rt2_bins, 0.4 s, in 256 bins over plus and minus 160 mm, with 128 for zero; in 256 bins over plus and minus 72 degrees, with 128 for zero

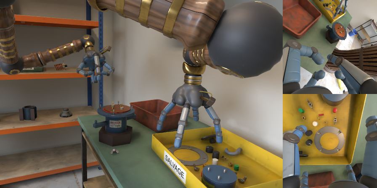R 599 -251 95, 0 0 -100, -49 87 0, 195, tips 0 -108 179, 138 0 163, 0 109 179, -138 0 163. L 499 290 219, -11 -76 -65, -10 -64 76, 14, tips 0 0 178, 34 0 132, 0 -34 132, -34 0 132. Base. Camera 16 -762 401, 57 79 -22, 82 -58 4

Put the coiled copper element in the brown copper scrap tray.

0 127 130 129 128 128 128 4 128 132 128 131 128 126 128 123 128 125 128 126 128 128 128 128 128 128 237 128 128 128 128 128 128 128 128 128 128 128 128 128 128 128
